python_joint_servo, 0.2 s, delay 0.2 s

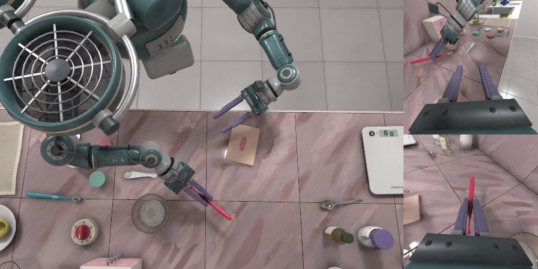R joints 60 57 -81 106 19 -45 -112, 495 -209 75, 81 12 -58, 14 -99 0, 12. L joints 52 19 -42 65 108 -84 103, 366 -23 132, -24 -89 -39, -97 26 0, 38. Torso joints 570. Camera 513 -226 1012, -18 15 -97, 70 72 -2
right.servo_j([1.046, 0.992, -1.415, 1.854, 0.335, -0.787, -1.959])
right.gripper.move(0.012)
left.servo_j([0.907, 0.333, -0.729, 1.140, 1.890, -1.462, 1.805])
left.gripper.move(0.038)
torso.move(0.570)

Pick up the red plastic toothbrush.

right.servo_j([1.181, 1.197, -1.641, 1.890, 0.602, -0.275, -2.365])
right.gripper.move(0.008)
